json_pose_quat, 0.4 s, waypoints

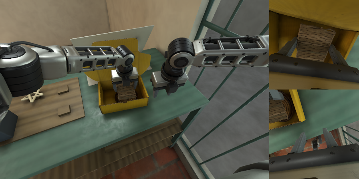R 396 -189 954, 17 0 -99, 0 -100 0, 50. L 524 -54 883, 17 1 -98, 1 -100 0, 89. Base. Head -12 49. Camera 117 -16 1329, 65 -14 -75, -21 -98 0
{"right": {"position": [0.396, -0.189, 0.954], "rotation": [0.001, 0.996, -0.001, 0.084], "gripper": 0.050}, "left": {"position": [0.524, -0.054, 0.883], "rotation": [0.002, -0.996, -0.007, -0.087], "gripper": 0.089}, "base": [0.000, 0.000, 0.000], "head": [-0.208, 0.849]}

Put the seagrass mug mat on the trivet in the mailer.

{"left": {"position": [0.524, -0.054, 0.846], "rotation": [0.001, -0.996, -0.006, -0.089], "gripper": 0.104}, "head": [-0.206, 0.845]}
